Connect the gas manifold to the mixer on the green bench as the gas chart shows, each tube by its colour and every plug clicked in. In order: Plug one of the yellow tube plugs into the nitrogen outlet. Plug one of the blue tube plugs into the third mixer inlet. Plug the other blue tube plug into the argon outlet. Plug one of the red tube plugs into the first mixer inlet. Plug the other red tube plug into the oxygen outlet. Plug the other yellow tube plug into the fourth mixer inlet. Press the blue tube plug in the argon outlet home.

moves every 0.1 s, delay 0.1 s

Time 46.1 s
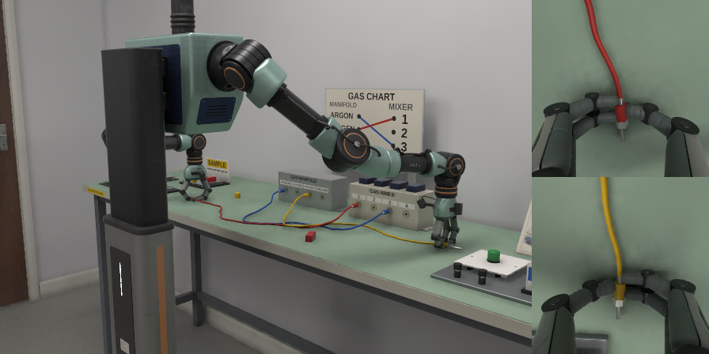C510 R623619624500600500565500576006t500487629i512510630m488511630e550547596 L432620777500600500410500456007t500513629i512490630m488489630e375554722

hold
L499499499
R499498499
R499494499 L499495499
R499490499 L499490499
R499484499 L499484500
R499482499 L499482499
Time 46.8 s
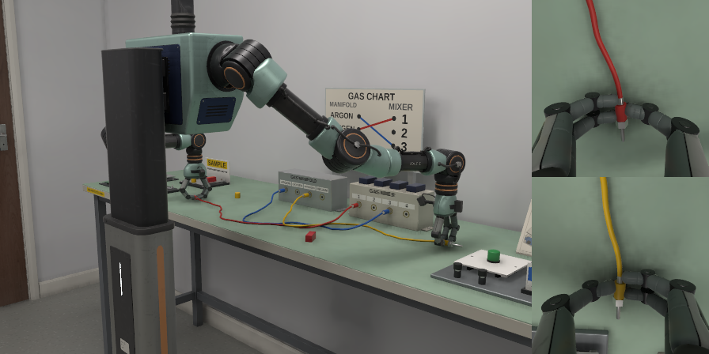C510 R623617624500600500565500576006t500487629i512510630m488511630e550547595 L432617777500600500410500456007t500513629i512490630m488489630e374553723

R499487499 L499486499
hold
hold
hold
R497495502500496500500 L506495497500504499500
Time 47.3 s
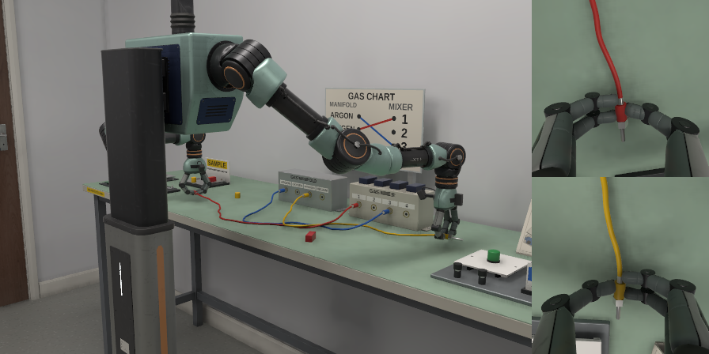C510 R623613624500600500565500576006t500487629i512510630m488511630e550547594 L432613777500600500410500456007t500513629i512490630m488489630e372550724

R495491503500491500500 L513489494500508499500
R493487506500486500500 L521484491500512499500
R491485508500483500500 L526482488500515498500
R490485510500481500500 L531483486499517498500
R488487511500481500500 L533486485499518498500
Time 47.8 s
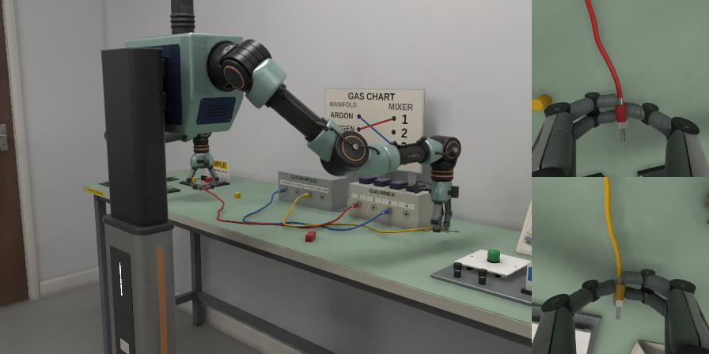C510 R620607628500600500544500590006t500487629i512510630m488511630e548549593 L443606773502600499403502477007t500513629i512490630m488489630e379555724

R487489512500481501500 L536491484499518498500
R487490513500480501500 L537494484500518498500
R486492513500480500500 L537496484500518498500
R485494514500480500500 L536496484500518498500
R484496515500480500500 L537496484500518498500
